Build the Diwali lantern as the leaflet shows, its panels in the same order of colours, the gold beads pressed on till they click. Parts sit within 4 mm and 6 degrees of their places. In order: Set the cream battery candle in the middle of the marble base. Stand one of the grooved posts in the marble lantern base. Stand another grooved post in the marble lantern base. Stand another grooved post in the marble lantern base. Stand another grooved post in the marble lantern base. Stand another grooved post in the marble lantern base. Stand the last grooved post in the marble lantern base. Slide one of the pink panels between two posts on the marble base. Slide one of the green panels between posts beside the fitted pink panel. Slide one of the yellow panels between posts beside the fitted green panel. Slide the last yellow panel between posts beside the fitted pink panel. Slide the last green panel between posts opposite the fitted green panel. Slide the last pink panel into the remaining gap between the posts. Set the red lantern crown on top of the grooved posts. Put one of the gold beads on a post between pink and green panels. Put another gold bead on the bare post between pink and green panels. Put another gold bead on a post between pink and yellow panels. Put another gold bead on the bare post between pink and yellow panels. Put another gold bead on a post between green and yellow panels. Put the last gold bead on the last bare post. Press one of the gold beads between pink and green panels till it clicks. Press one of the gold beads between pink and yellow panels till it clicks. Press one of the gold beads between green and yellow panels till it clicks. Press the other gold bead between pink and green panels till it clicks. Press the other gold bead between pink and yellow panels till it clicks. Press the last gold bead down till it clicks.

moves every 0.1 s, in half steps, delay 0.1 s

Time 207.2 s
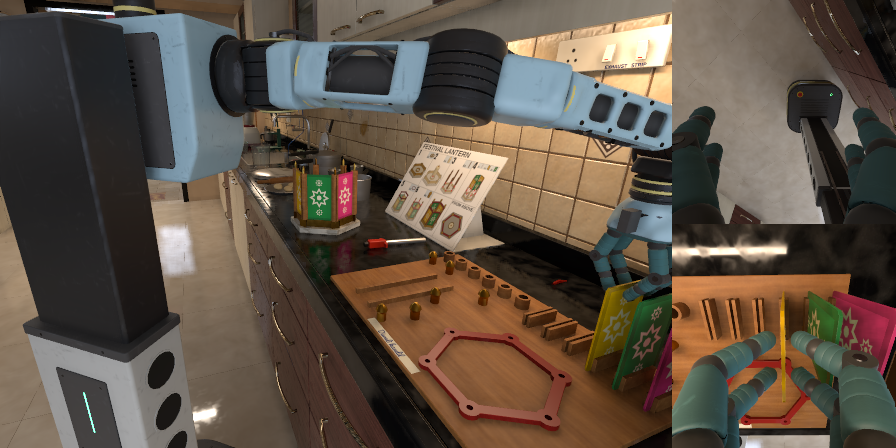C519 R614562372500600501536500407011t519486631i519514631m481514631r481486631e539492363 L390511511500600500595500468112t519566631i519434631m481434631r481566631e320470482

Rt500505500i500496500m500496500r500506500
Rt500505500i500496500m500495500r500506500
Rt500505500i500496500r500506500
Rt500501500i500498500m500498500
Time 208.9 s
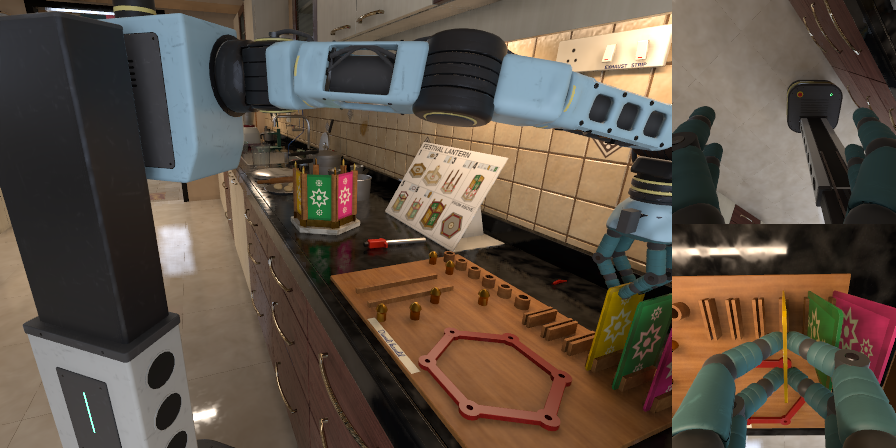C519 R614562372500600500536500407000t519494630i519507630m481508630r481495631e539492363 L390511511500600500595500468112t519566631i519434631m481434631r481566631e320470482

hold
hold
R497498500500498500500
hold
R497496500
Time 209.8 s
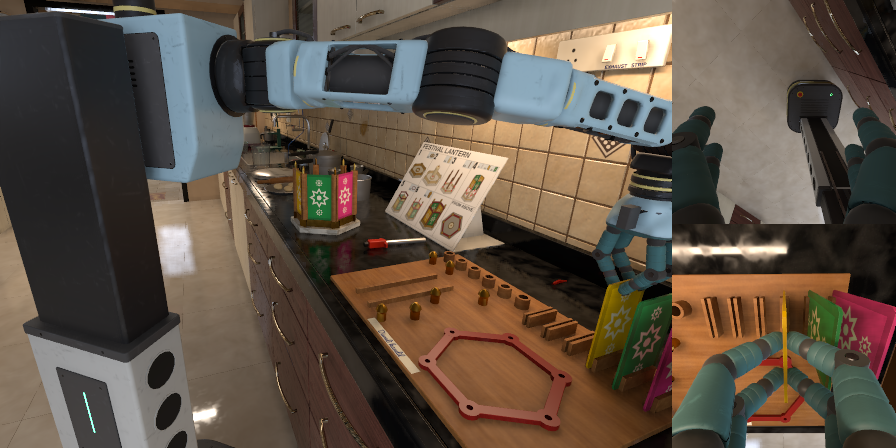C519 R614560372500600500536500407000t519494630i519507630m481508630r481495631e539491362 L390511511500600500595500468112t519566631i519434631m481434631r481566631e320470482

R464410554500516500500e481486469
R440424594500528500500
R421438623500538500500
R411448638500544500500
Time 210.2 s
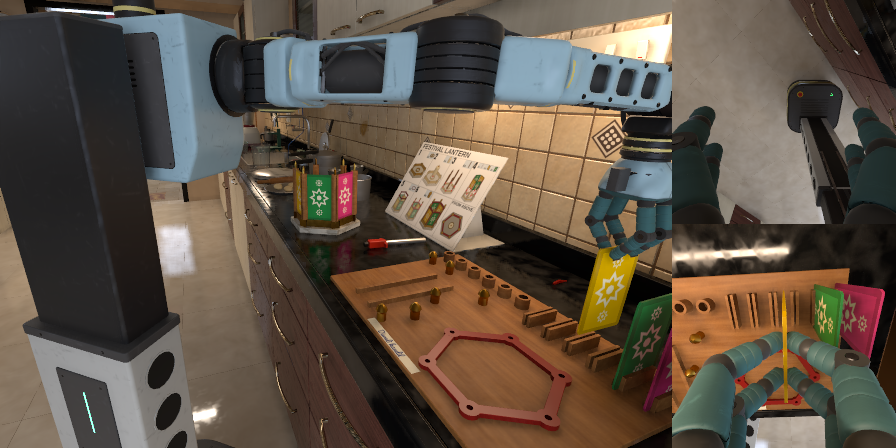C519 R610548378500600500530500405000t519494630i519507630m481508630r481495631e536488358 L390511511500600500595500468112t519566631i519434631m481434631r481566631e320470482

R407454645500546500500e496498493
R404456648501546501500
R404456651501546501500
R402456649501548501500
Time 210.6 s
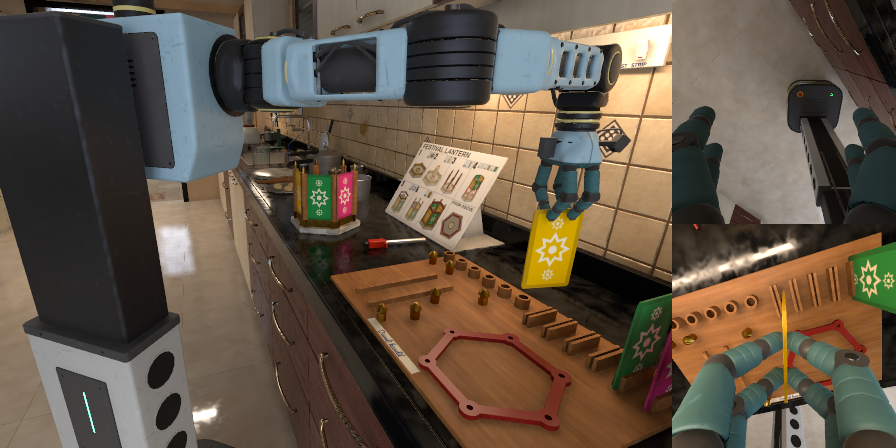C519 R597540400501600500508500400000t519494630i519507630m481508630r481495631e534487356 L390511511500600500595500468112t519566631i519434631m481434631r481566631e320470482

R404456648501548501500
R404456648501548501500
R404456648501546501500
R402456649501546501500
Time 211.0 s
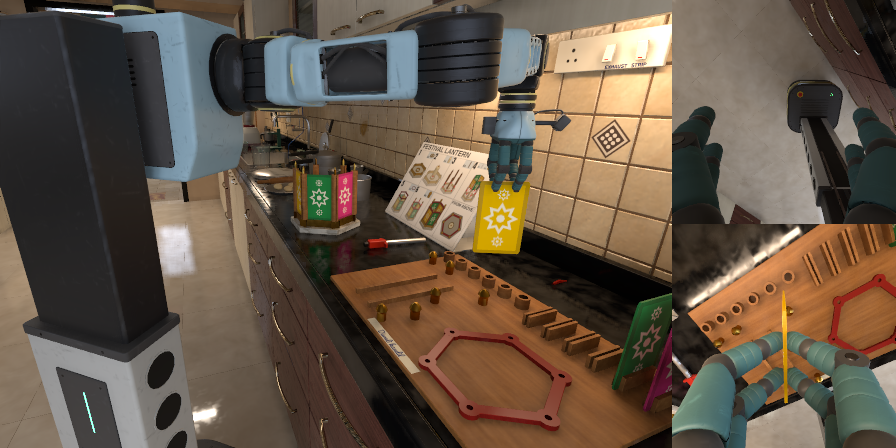C519 R585534420501600500486500401000t519494630i519507630m481508630r481495631e538487361 L390511511500600500595500468112t519566631i519434631m481434631r481566631e320470482

R402458649501546501500
R402458649501548501500
R404458648501548501500
R405456647501546501500
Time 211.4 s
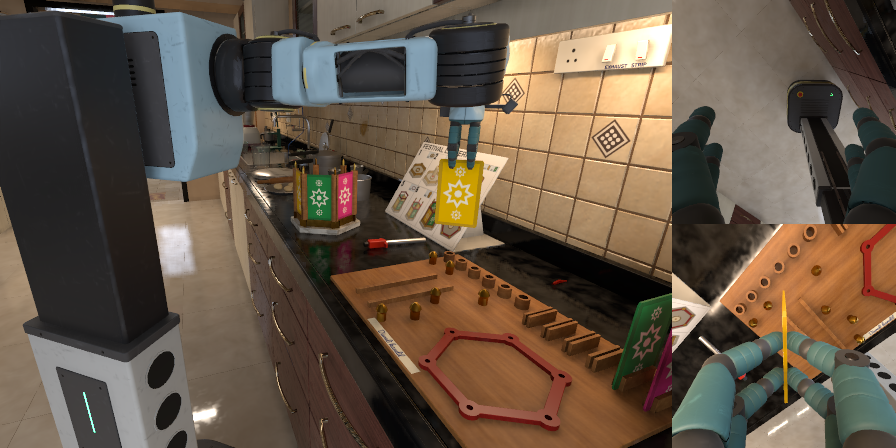C519 R571528443501600499462500407000t519494630i519507630m481508630r481495631e545486375 L390511511500600500595500468112t519566631i519434631m481434631r481566631e320470482

R405456647501546501500
R405456647501546501500t500516491m500471481e509492647
R405456647503548500500e497486650
R405456647503548500500e483478652
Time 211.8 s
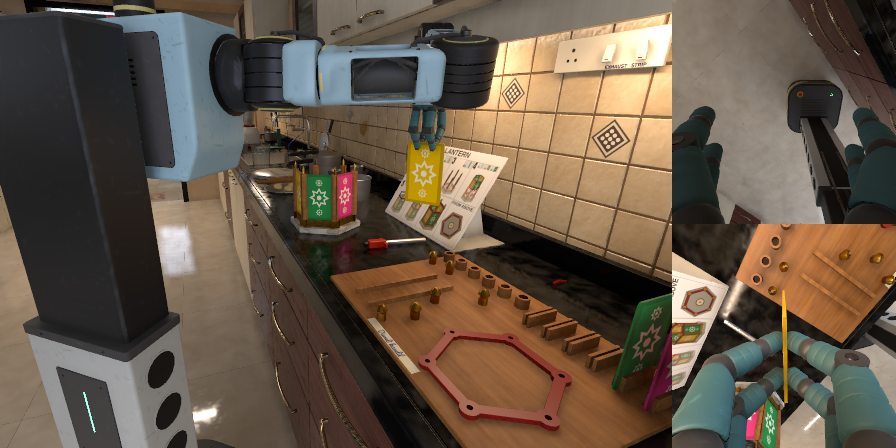C519 R555521469500600499438500422000t519494630i519507630m481508630r481495631e549487396 L390511511500600500595500468112t519566631i519434631m481434631r481566631e320470482

R405456647501546499500
R405456647500546500500e452466652
R405456647501546499500e435456652
R408456644503546500500e421454643
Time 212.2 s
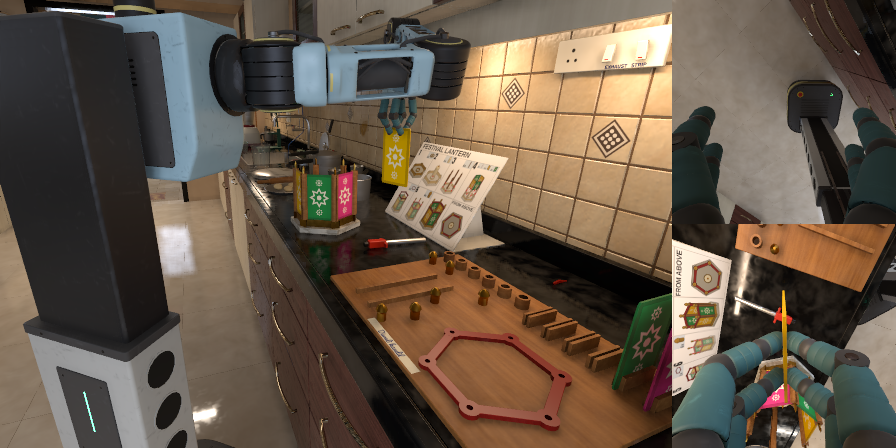C519 R541514492500600499421499439000t519494630i519507630m481508630r481495631e546483420 L390511511500600500595500468112t519566631i519434631m481434631r481566631e320470482

R414458630503542500500e411456633
R427464612503536500500
R450476575503526497500
R472486540
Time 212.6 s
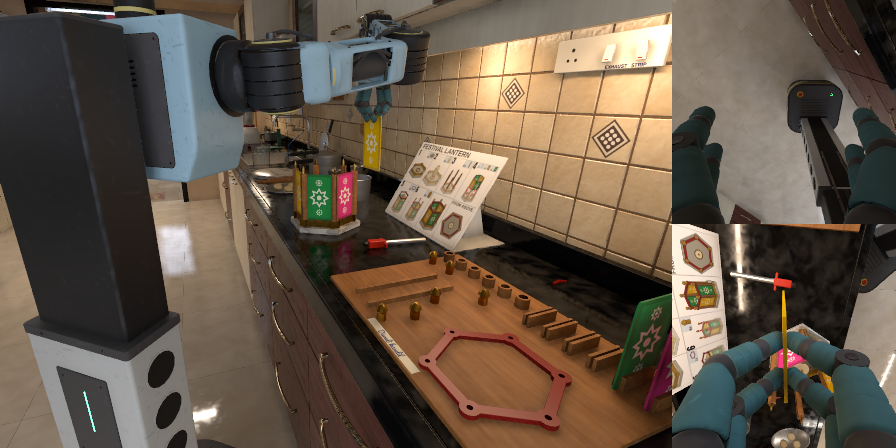C519 R527508514499600499409499459000t519494630i519507630m481508630r481495631e533476441 L390511511500600500595500468112t519566631i519434631m481434631r481566631e320470482

hold
R499498501503502500500
hold
hold
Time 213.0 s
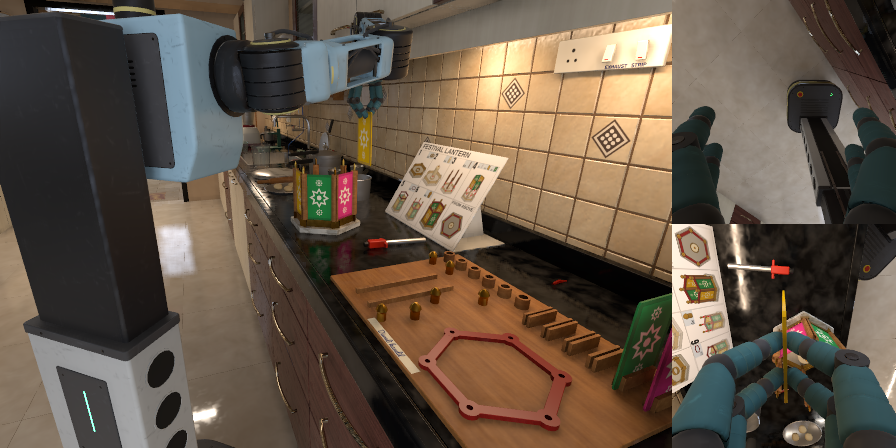C519 R524506519501600500406500465000t519494630i519507630m481508630r481495631e529474446 L390511511500600500595500468112t519566631i519434631m481434631r481566631e320470482

hold
hold
R501500496
hold
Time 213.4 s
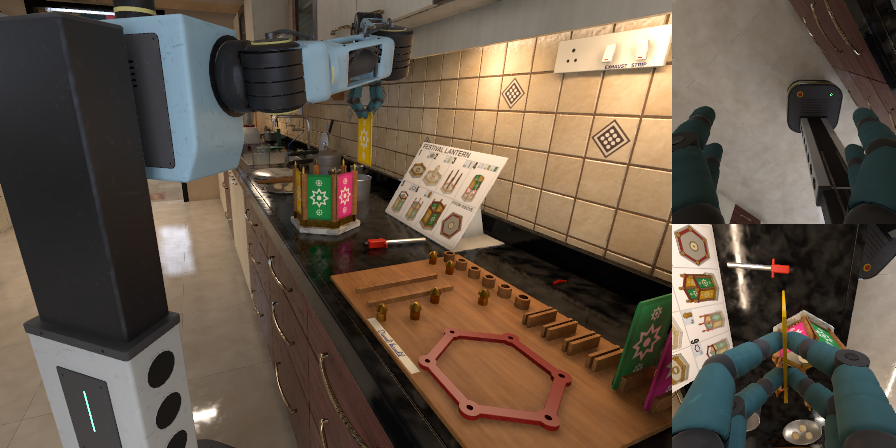C519 R524506519500600500406500465000t519494630i519507630m481508630r481495631e529475446 L390511511500600500595500468112t519566631i519434631m481434631r481566631e320470482

hold
hold
hold
B502502500
B510508500
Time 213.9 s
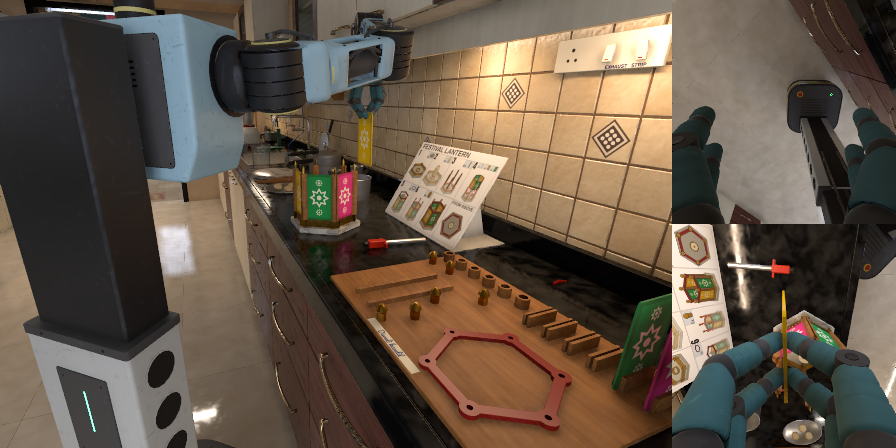C519 R524506519500600500406500465000t519494630i519507630m481508630r481495631e529475446 L390511511500600500595500468112t519566631i519434631m481434631r481566631e320470482

B521518500
B532528500
R493502513 B540535500
B545538500
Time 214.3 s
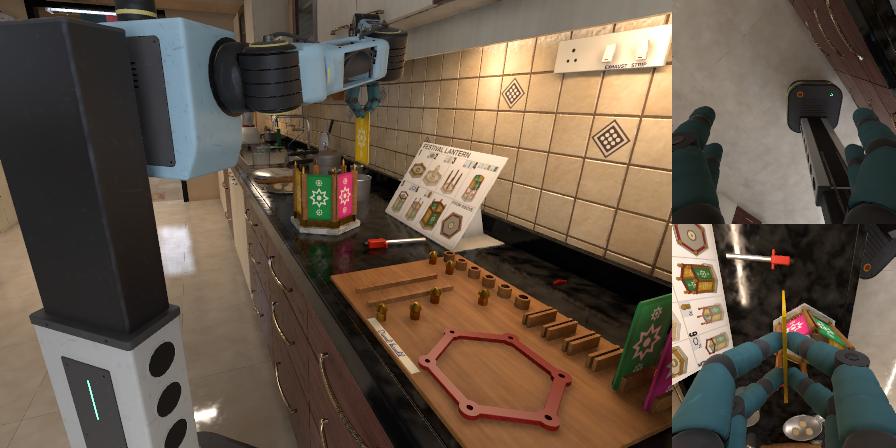C519 R521506527500600501406500465000t519494630i519507630m481508630r481495631e525475456 L387510519500600501595500468112t519566631i519434631m481434631r481566631e317470491

B545538500
Rt500516492m500470480 B540535500
B533528500
B523519500
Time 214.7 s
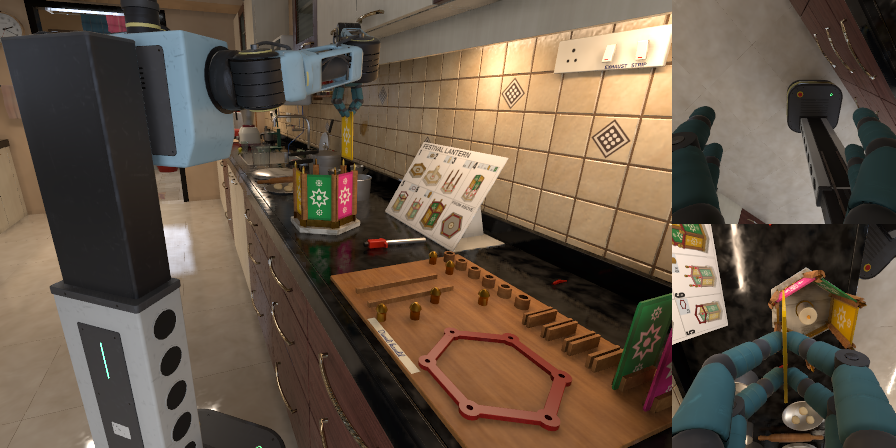C519 R511507553501600500406500465000t519494630i519507630m481508630r481495631e516475478 L376511544500600499595499468112t519566631i519434631m481434631r481566631e307470514

B511509500
hold
hold
hold
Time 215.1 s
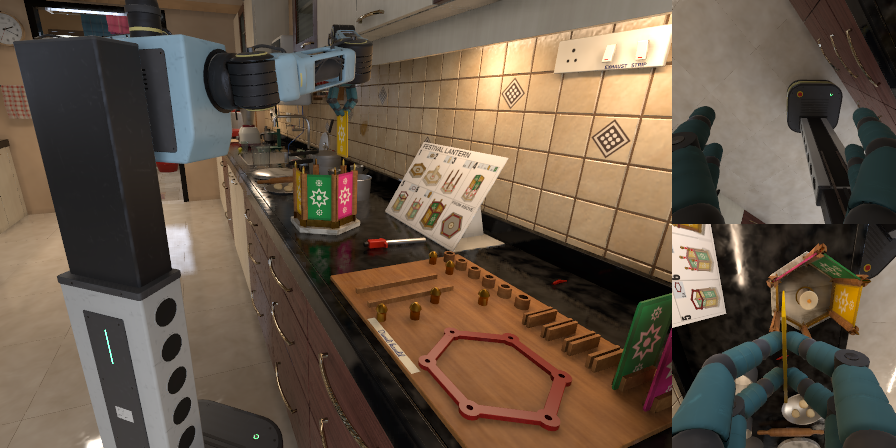C519 R508506560501600500406500465000t519494630i519507630m481507630r481495631e514475485 L373511551501600500595499468112t519566631i519434631m481434631r481566631e304470521

hold
hold
hold
hold
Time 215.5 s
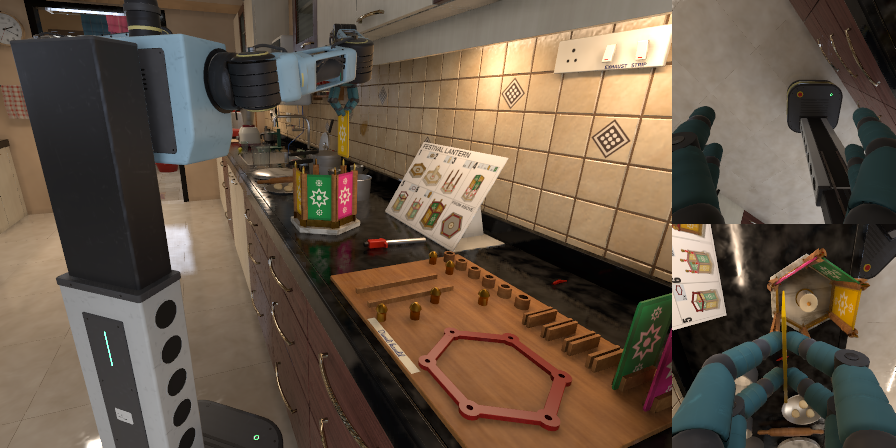C519 R509506558500600500406500465000t519494630i519507630m481507630r481495631e513475485 L374511550500600500595500468112t519566631i519434631m481434631r481566631e305470521

hold
R511504495
R523510500501502501500
R531518503 L500500500
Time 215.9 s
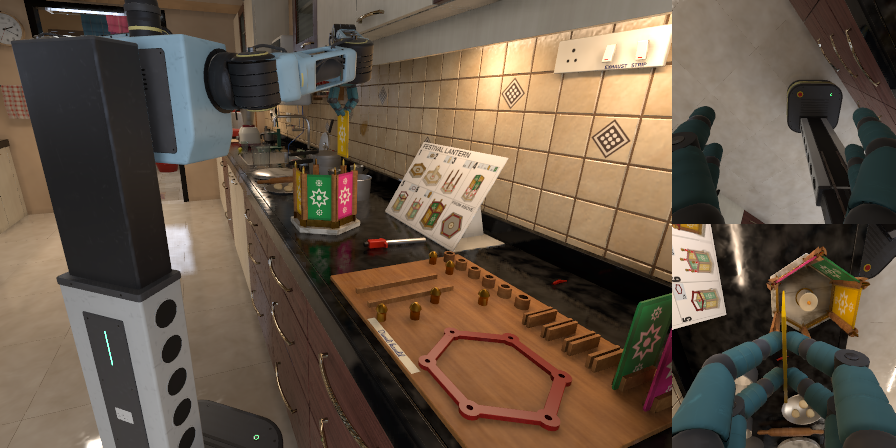C519 R509506558500600500406500465000t519494630i519507630m481507630r481495631e513475485 L374511550500600500595500468112t519566631i519434631m481434631r481566631e304470521

R532520505
R524526502500502500500
R516530499
R506536497
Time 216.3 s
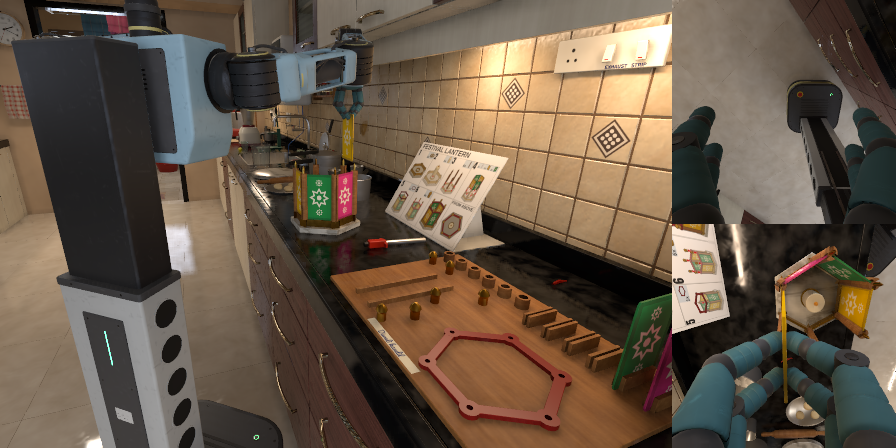C519 R513510559500600500406500466000t519494630i519507630m481507630r481495631e513476485 L374511550500600500595500468112t519566631i519434631m481434631r481566631e304470521

R503540497
R500540497
R500538497
R500528497
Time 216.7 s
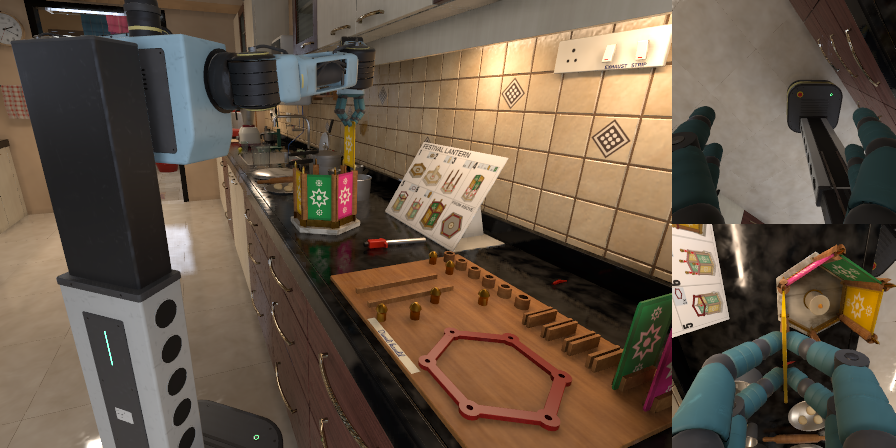C519 R514515559500600500406500466000t519494630i519507630m481507630r481495631e515479485 L374511550500600500595500468112t519566631i519434631m481434631r481566631e304470521

R500516497
hold
hold
hold
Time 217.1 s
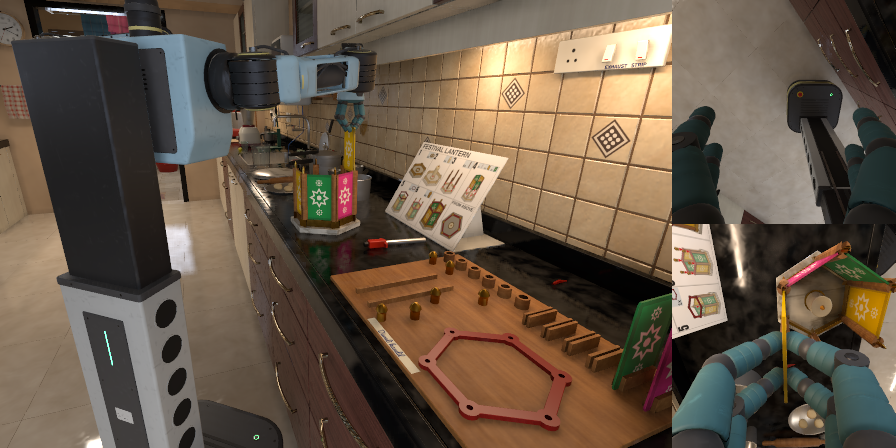C519 R514519560500600500406500466000t519494630i519507630m481507630r481495631e515480484 L374511550500600500595500468112t519566631i519434631m481434631r481566631e304470521

hold
R499528496
R500558497
R500588497
R500602497
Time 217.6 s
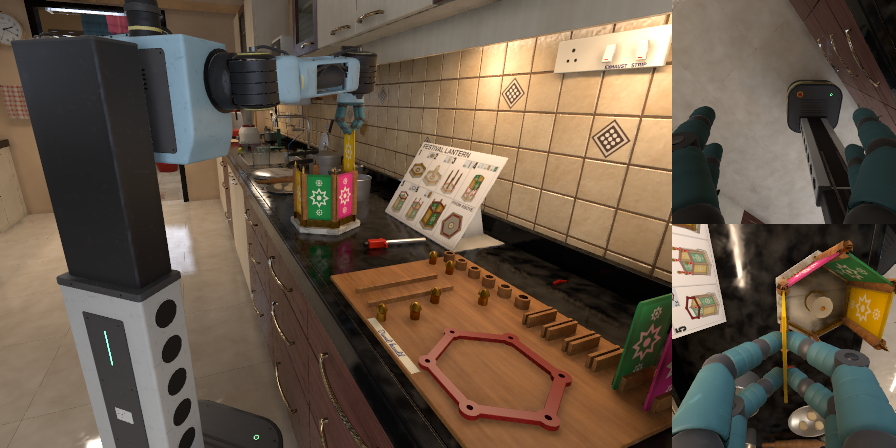C519 R514522559500600500406500466000t519494630i519507630m481507630r481495631e516482484 L374511550500600500595500468112t519566631i519434631m481434631r481566631e304470521

R500610497
R500612497
R499604496
R499592496
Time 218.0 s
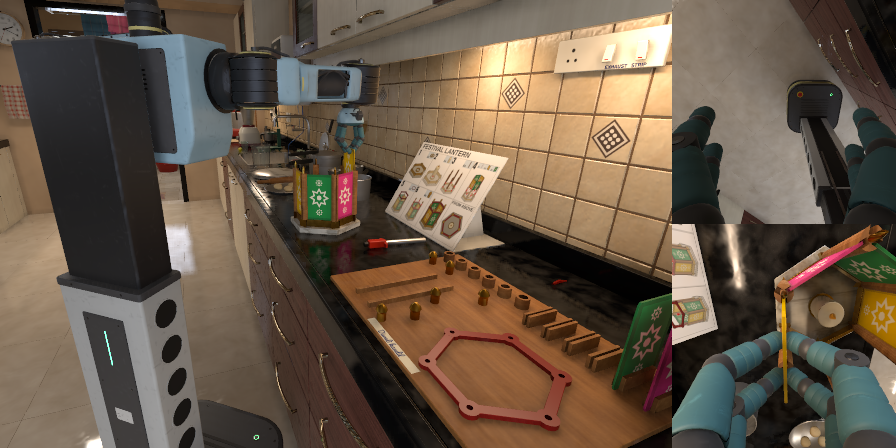C519 R514539560500600500406500466000t519494630i519507630m481507630r481495631e517489483 L374511550500600500595500468112t519566631i519434631m481434631r481566631e304470521

R499574496
R500556497
R500536497
hold
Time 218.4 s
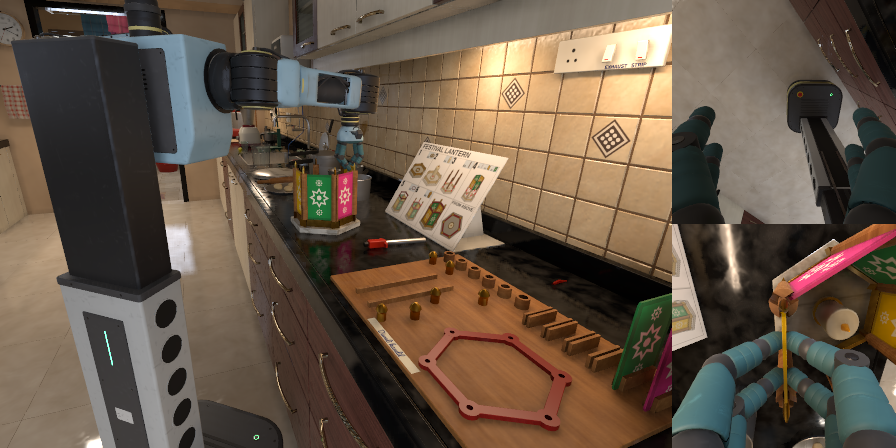C519 R514552559500600500406500466000t519494630i519507630m481507630r481495631e517494482 L374511550500600500595500468112t519566631i519434631m481434631r481566631e304470521

hold
hold
hold
hold
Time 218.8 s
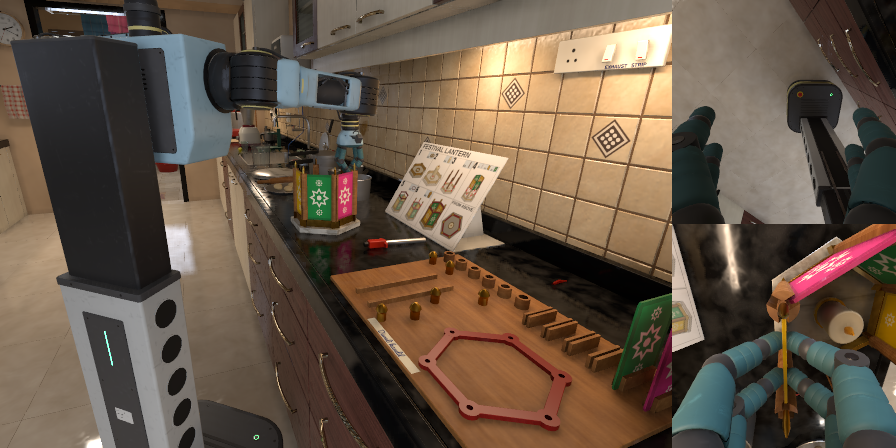C519 R514554559500600500406500466000t519494630i519507630m481507630r481495631e517495482 L374511550500600500595500468112t519566631i519434631m481434631r481566631e304470521

Rt500512494i500478487m500476485r500522486
Rt500504498i500492496m500491496r500508496
R500500497t500499500i500501500m500501500r500499500
Rt500497500i500503500m500503500r500497500
Rt500496500i500505500m500505500r500496500
hold
Rt500497500i500502500m500502500r500496500
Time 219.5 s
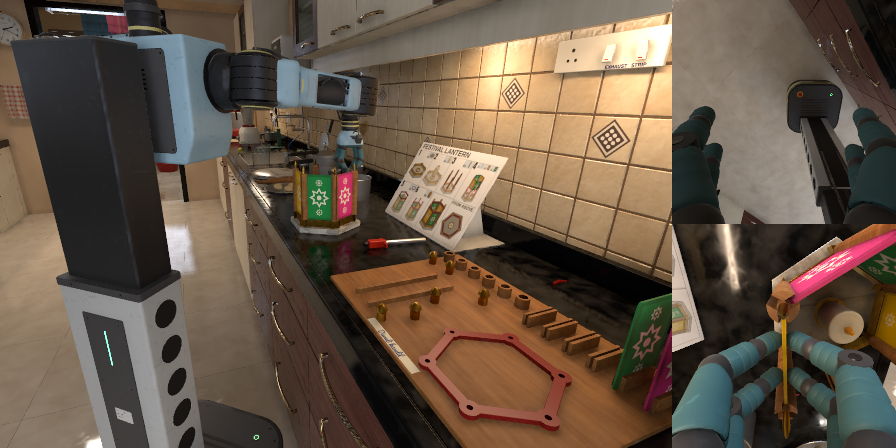C519 R514554559500600500406500466003t519491630i519510630m481511630r481491631e517495482 L374511550500600500595500468112t519566631i519434631m481434631r481566631e304470521

Rt500498500i500501500m500501500r500496500
R500494497t500498500i500501500
R500474497t500498501i500501501m500501501
R500450497i500501501
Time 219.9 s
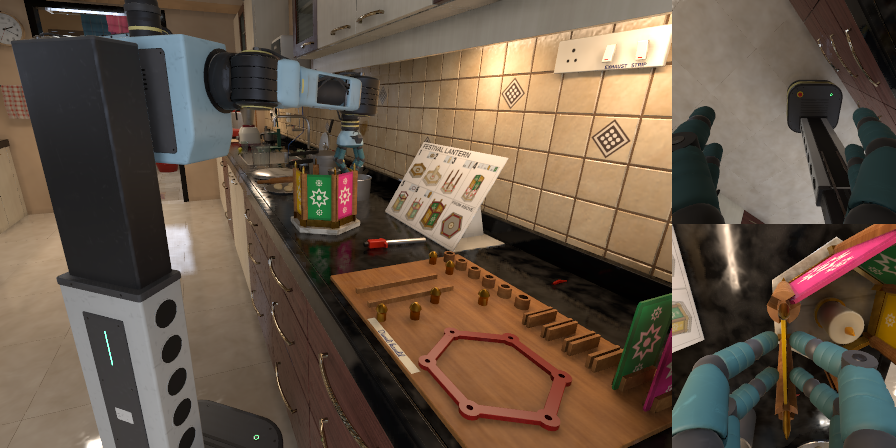C519 R514554559500600500406500466008t519488630i519513630m481513630r481487631e517495482 L374511550500600500595500468112t519566631i519434631m481434631r481566631e304470521

R503414492
R507392479500498500500i500501500
R529406441500486500500
R553440399499472501500
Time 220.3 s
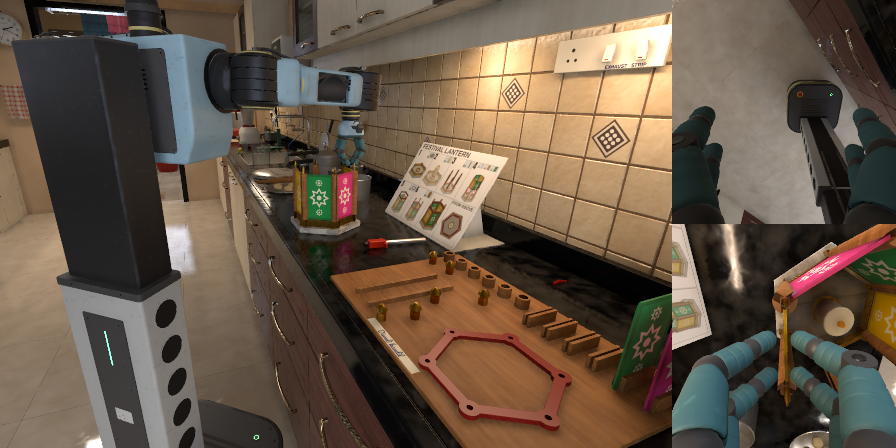C519 R515546559500600500406500466011t519486631i519514631m481514631r481486631e518491481 L374511550500600500595500468112t519566631i519434631m481434631r481566631e304470521

R575476367499462501500
R585500349499456501500
R586512342499454501500
R587518339499452501500
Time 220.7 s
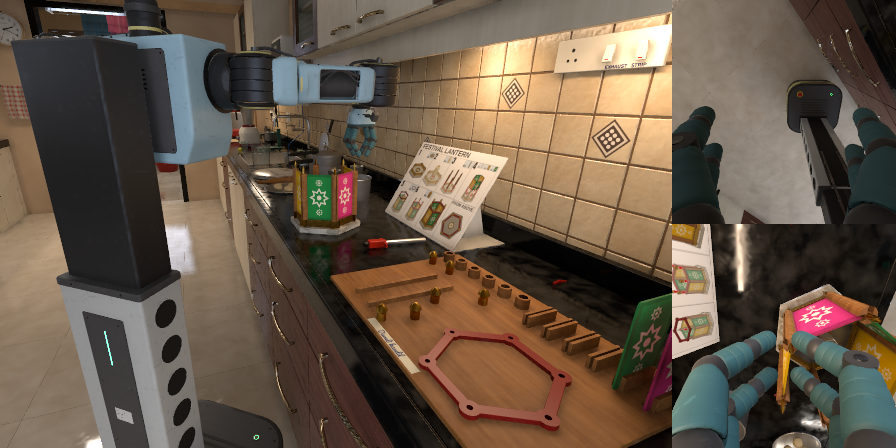C519 R524537543500600501413500451012t519486631i519514631m481514631r481486631e528489465 L374511550500600500595500468112t519566631i519434631m481434631r481566631e304471521

R585520340499452499500
R585520340499452499500
R585520340499452499500
R587518339497452500500
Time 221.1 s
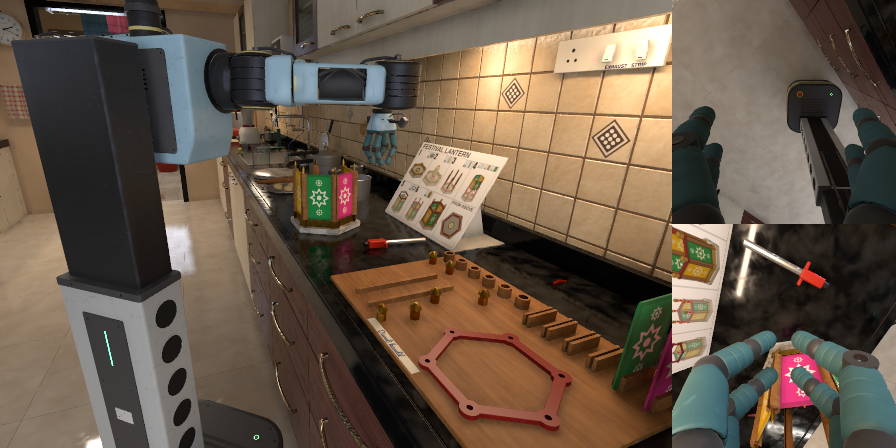C519 R536539522500600501426500433012t519486631i519514631m481514631r481486631e533490441 L374511550500600500595500468112t519566631i519434631m481434631r481566631e304470521

R585518340497452500500
R585518340497452500500
R584518342499452499500e467490385
R585518343499452499500e461494396
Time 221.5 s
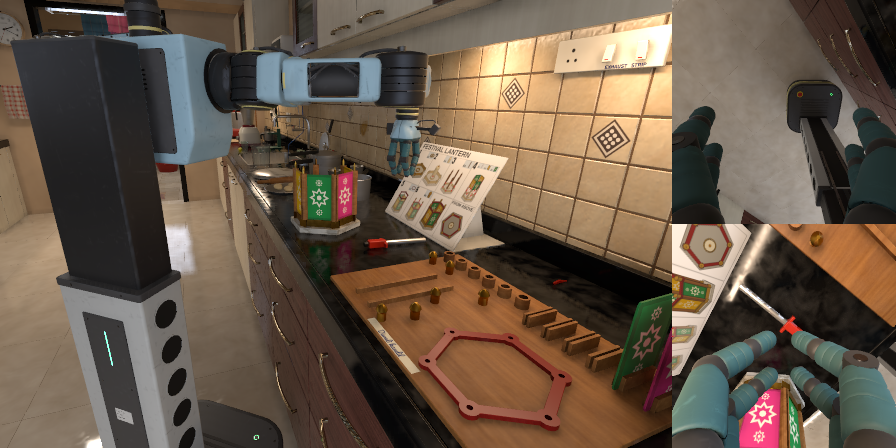C519 R551543494500600501448500415012t519486631i519514631m481514631r481486631e531488420 L374511550500600500595500468112t519566631i519434631m481434631r481566631e305470521

R585518343500454500500e459498409
R585518343500454500500
R584518342499452499500
R584518342499452499500
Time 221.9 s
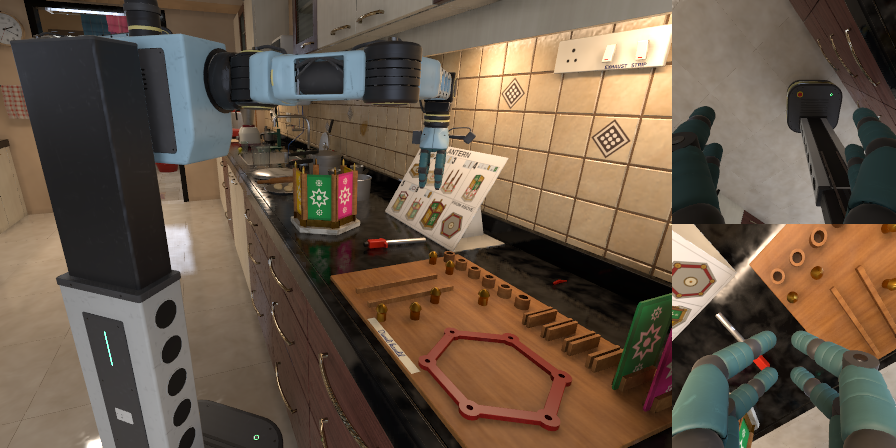C519 R564546470499600501470500405012t519486631i519514631m481514631r481486631e525487405 L374511550500600500595500468112t519566631i519434631m481434631r481566631e305470521

R582518343499452499500
R585518343499452499500e479502470
R585518343500452497500
R585518343500452497500
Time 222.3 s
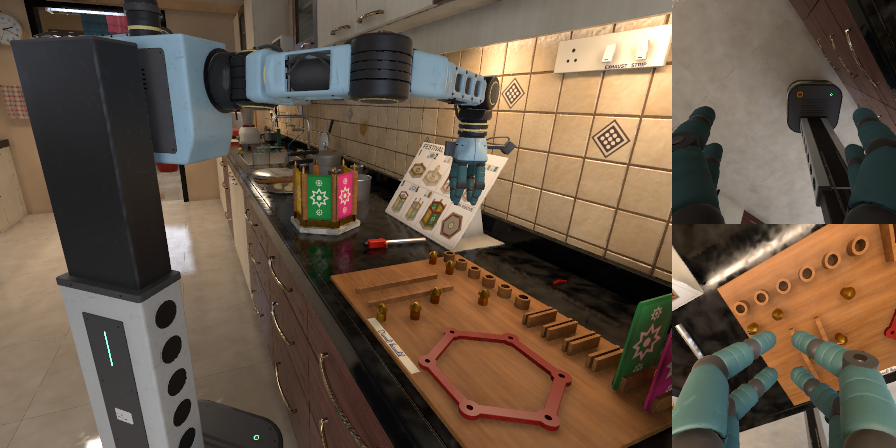C519 R578549447499600501495500400012t519486631i519514631m481514631r481486631e520486397 L374511550500600500595500468112t519566631i519434631m481434631r481566631e305470521

R585518343500452497500
R582516346499452499500
R575514361497458497500
R562512382497464497500
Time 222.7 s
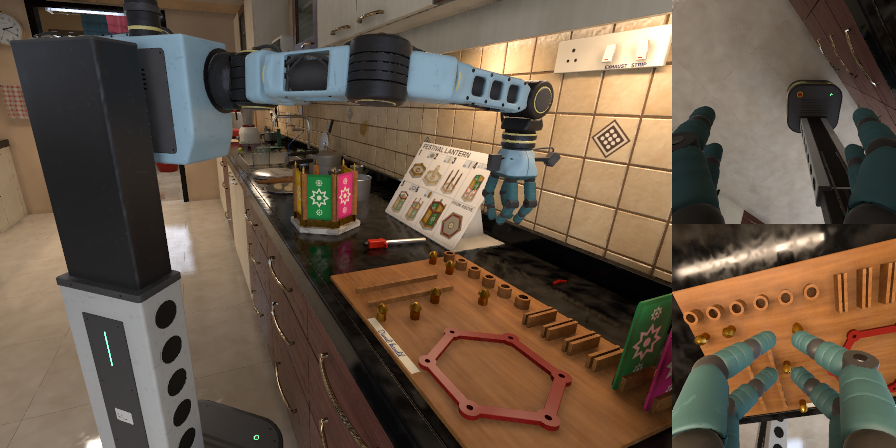C519 R591552423499600501520501402012t519486631i519514631m481514631r481486631e520487397 L374511550500600500595500468112t519566631i519434631m481434631r481566631e305470521

R541506422499476496500
R522502457
R509498483499492499500
hold
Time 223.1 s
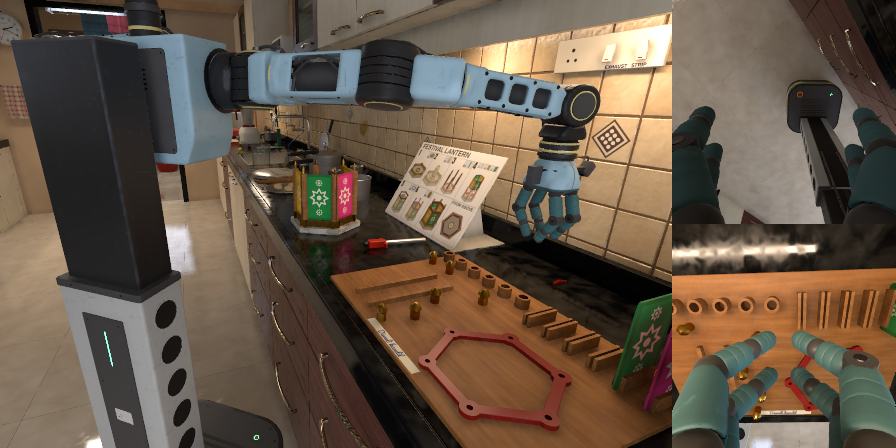C519 R599554408500600501535501406012t519486631i519514631m481514631r481486631e523489402 L375511550500600500595500468112t519566631i519434631m481434631r481566631e305470521

hold
hold
hold
B499499500
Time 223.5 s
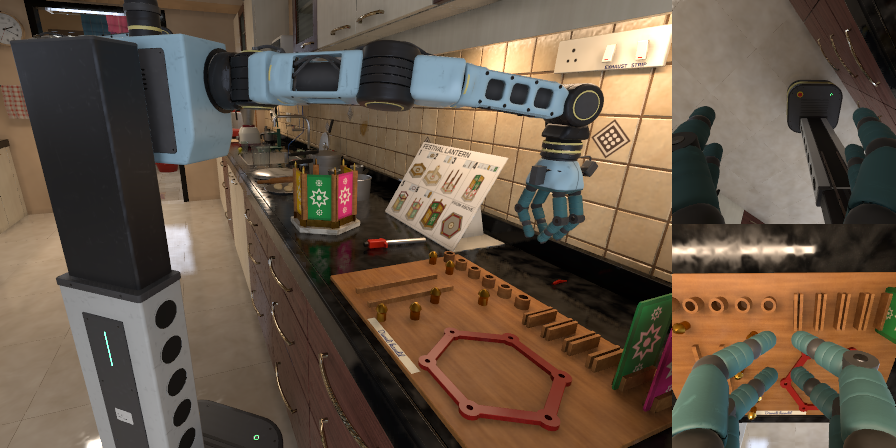C519 R600554407500600500537500407012t519486631i519514631m481514631r481486631e524489403 L374511550500600500595500468112t519566631i519434631m481434631r481566631e305470521

B494495500
B485487500
B473477500
B463468500
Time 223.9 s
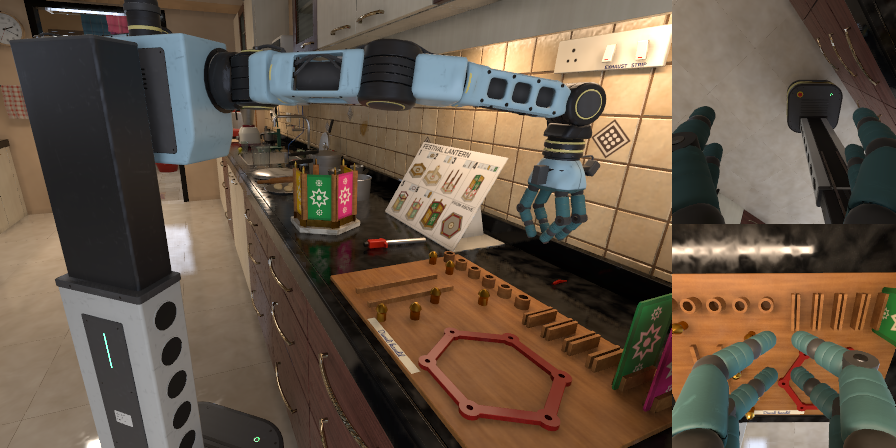C519 R600553406500600500537500407012t519486631i519514631m481514631r481486631e525489400 L375511549500600500595500468112t519566631i519434631m481434631r481566631e306470518

B457462500
R504506490 B454459501
B454460501
B457463500
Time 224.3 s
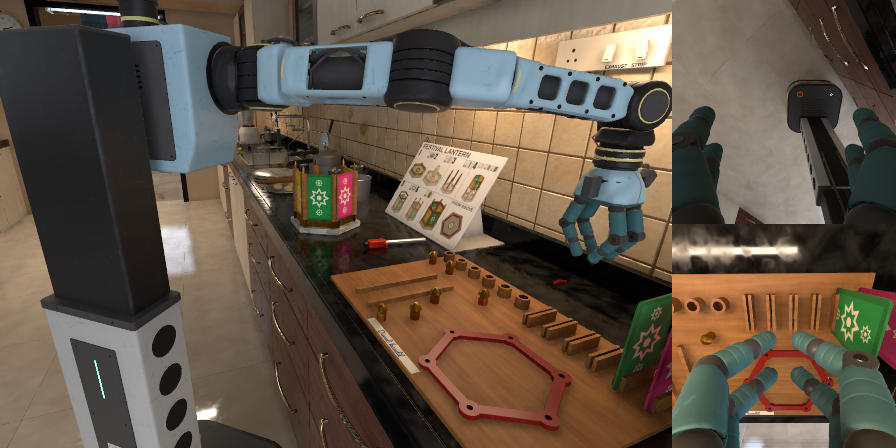C519 R610554382500600501537501407012t519486631i519514631m481514631r481486631e534489379 L384510525500600500595500468112t519566631i519434631m481434631r481566631e314470497

B463469500
B472476500
B483485500
hold
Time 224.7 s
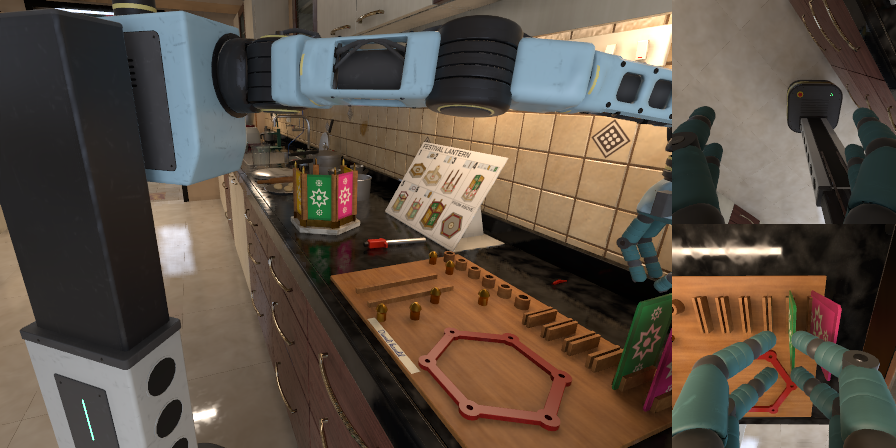C519 R618554365500600501537501407012t519486631i519514631m481514631r481486631e542489359 L392510507500600500595500468112t519566631i519434631m481434631r481566631e322471477

hold
hold
hold
hold
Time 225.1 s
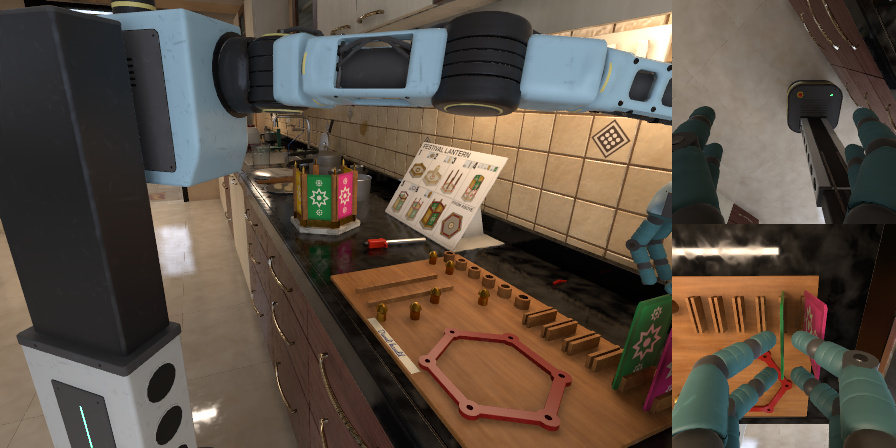C519 R618553362500600500537500407012t519486631i519514631m481514631r481486631e543489357 L393511505500600500595500468112t519566631i519434631m481434631r481566631e323471475

hold
hold
hold
hold
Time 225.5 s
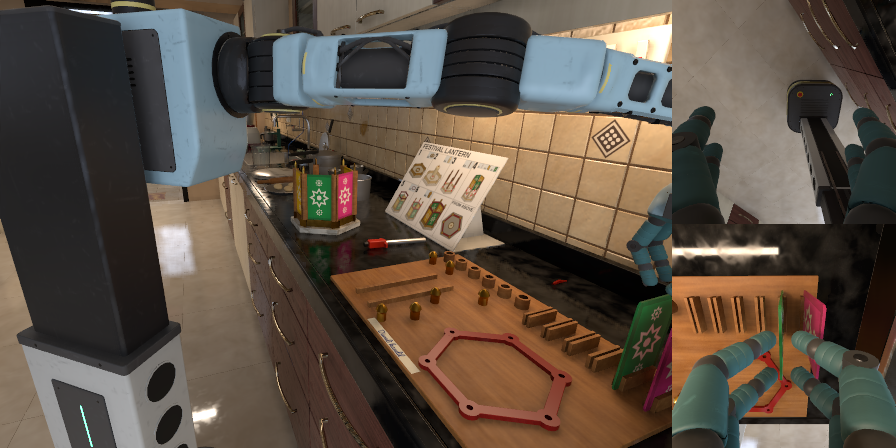C519 R619554361500600500537500407012t519486631i519514631m481514631r481486631e543489358 L393511504500600500595500468112t519566631i519434631m481434631r481566631e323470475

hold
hold
hold
R493518498
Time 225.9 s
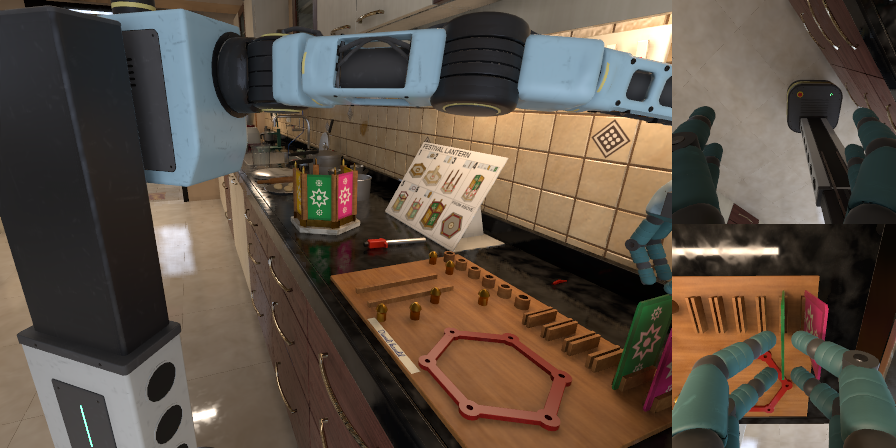C519 R619554362500600500537500407012t519486631i519514631m481514631r481486631e543489358 L393511504500600500595500468112t519566631i519434631m481434631r481566631e323470475

R489536500500502500500
R489546500
R492544500
R496530499
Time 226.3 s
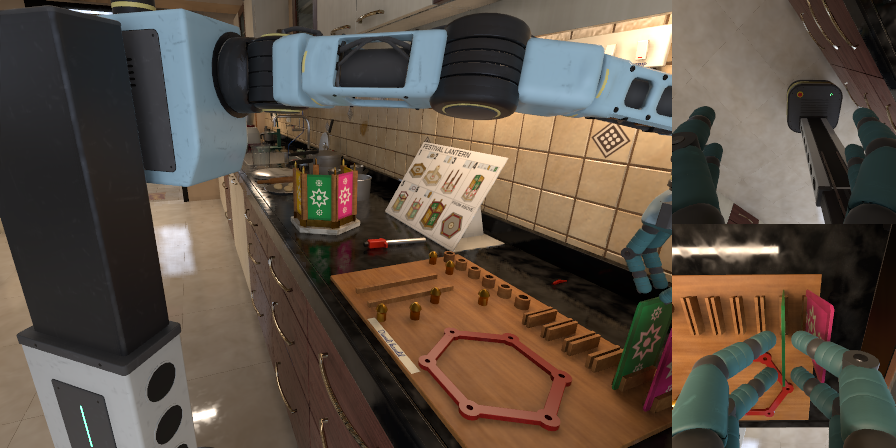C519 R618558362500600500536500407012t519486631i519514631m481514631r481486631e543489357 L393511504500600500595500468112t519566631i519434631m481434631r481566631e323470475

hold
hold
Rt500506500i500495500m500494500r500505500
hold
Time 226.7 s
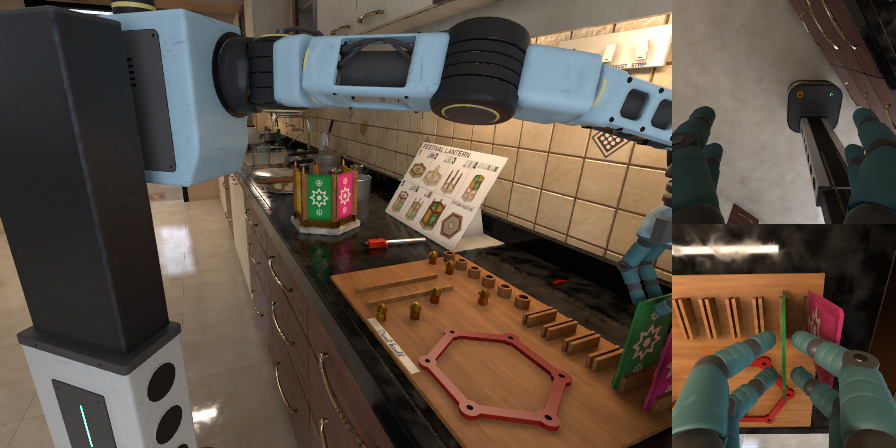C519 R618562362499600500536500407012t519486631i519514631m481514631r481486631e543490358 L393511504500600500595500468112t519566631i519434631m481434631r481566631e323470475

Rt500506500i500495500m500494500
Rt500506500i500495500m500494500r500505500
Rt500501499i500495500m500499499r500505500
Rt500502499i500499500m500497499r500501500
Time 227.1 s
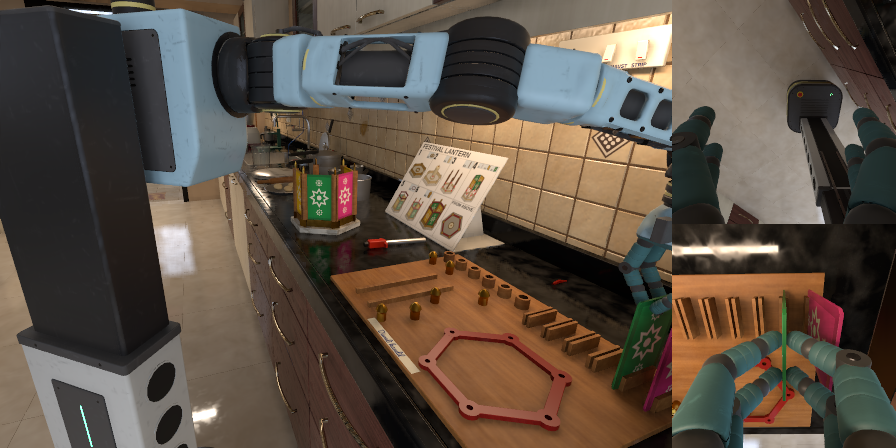C519 R618562362500600500536500407001t519492632i519509631m481508632r481491631e543490358 L393511504500600500595500468112t519566631i519434631m481434631r481566631e323470475

Rt500509495i500488494m500485493r500511494
Rt500517491i500477486m500474485r500522486
Rt500521487i500470480m500469479r500529480
Rt500521488i500472481r500528481
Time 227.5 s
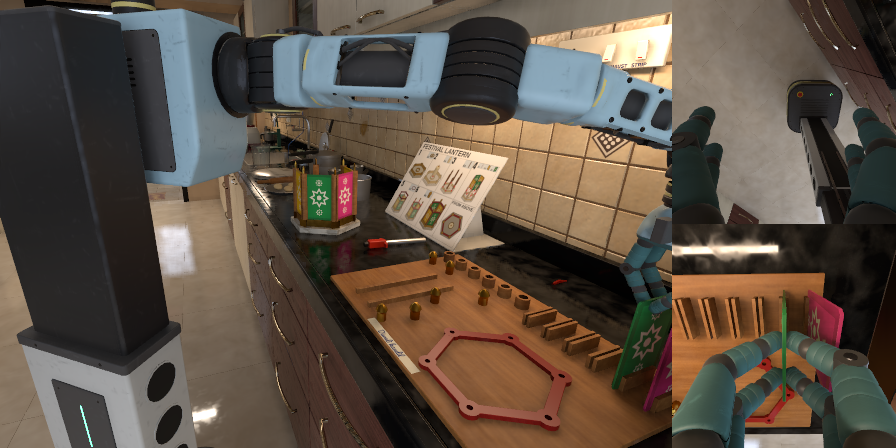C519 R618562362499600500536500407000t519494630i519507630m481506631r481494630e543490358 L393511504500600500595500468112t519566631i519434631m481434631r481566631e323470475

Rt500520489
Rr500527482
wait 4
R494496500
hold
hold
hold
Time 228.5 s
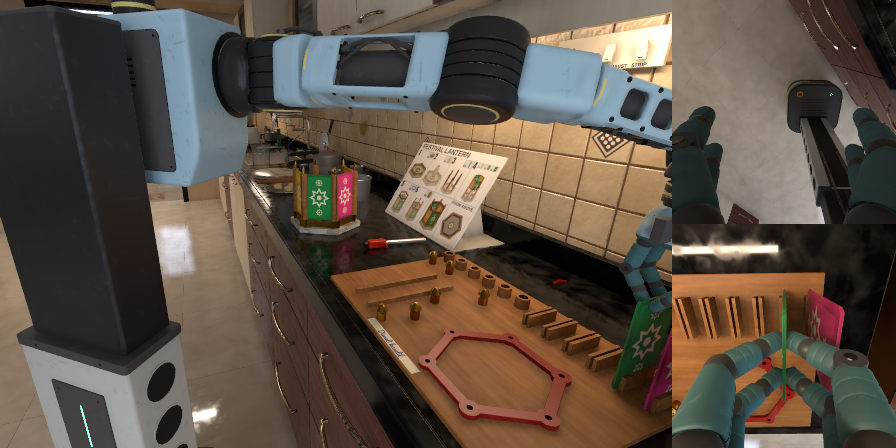C519 R617562362500600500536500407000t519494630i519507630m481506631r481494630e543490358 L393511504500600500595500468112t519566631i519434631m481434631r481566631e323470475

hold
R497478500
R496458501
R493428507
R484410518500502500500
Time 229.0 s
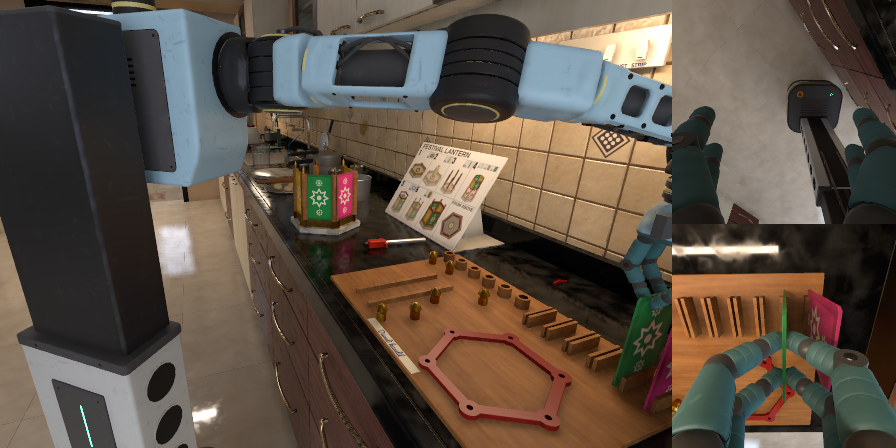C519 R617561362500600500536500407000t519494630i519507630m481506631r481494630e542489357 L393511504500600500595500468112t519566631i519434631m481434631r481566631e323470475

R459412553500506500500e472478460
R436426592500510500500
R417442621500512500500
R407452637500514500500
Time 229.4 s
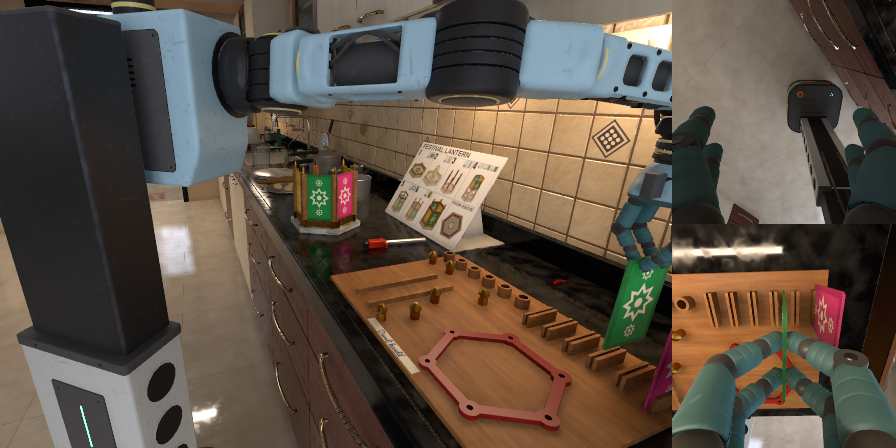C519 R614549367500600500535500406000t519494630i519507630m481506631r481494630e539486352 L393511504500600500595500468112t519566631i519434631m481434631r481566631e323470475

R401458642500514500500
R400460644501514501500e494494494
R400460644501514501500e506502506
R400460644501514501500
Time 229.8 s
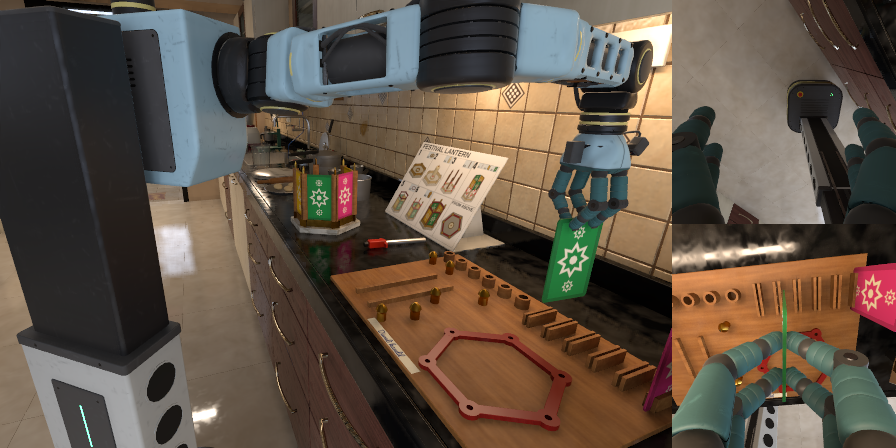C519 R601541387501600499528499404000t519494630i519507630m481506631r481494630e535483348 L393511504500600500595500468112t519566631i519434631m481434631r481566631e324470476

R400458644501516501500
R400460644501516501500
R398460645503516503500
R398460645503514503500
